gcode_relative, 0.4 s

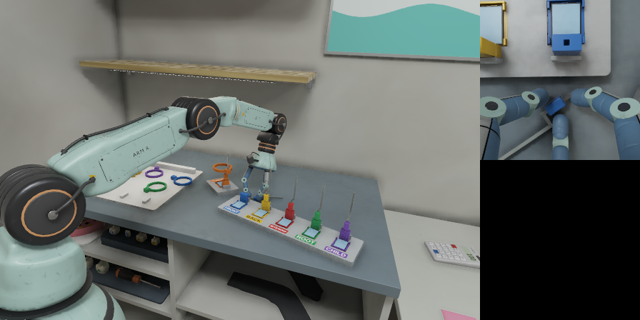R 522 -253 19, -37 8 -93, 70 68 -23, 26, tips 0 -22 146, 19 11 147, -16 10 146. Base. Camera -365 -470 487, 89 28 -35, 31 -95 4

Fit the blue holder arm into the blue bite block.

G91 G1 X0.0 Y0.0 Z0.0 A0.0 B0.0 C0.0 S3.2
M100 (thumb) 0.0 13.6 0.2
M100 (index) 1.2 0.8 -0.1
M100 (middle) 15.1 -8.2 -5.0
